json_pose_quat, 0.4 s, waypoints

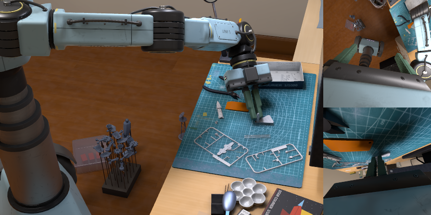R 535 -407 24, -19 -74 -65, 97 -25 1, 6. L 417 -66 391, 0 0 -100, 0 -100 0, 110. Camera -101 -1281 899, 31 72 -62, 89 -44 -7
{"right": {"position": [0.535, -0.407, 0.024], "rotation": [0.257, 0.720, 0.555, -0.329], "gripper": 0.006}, "left": {"position": [0.417, -0.066, 0.391], "rotation": [0.000, 1.000, 0.000, 0.000], "gripper": 0.110}}

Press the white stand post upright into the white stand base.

{"right": {"position": [0.535, -0.407, 0.019], "gripper": 0.000}, "left": {"position": [0.417, -0.066, 0.390]}}
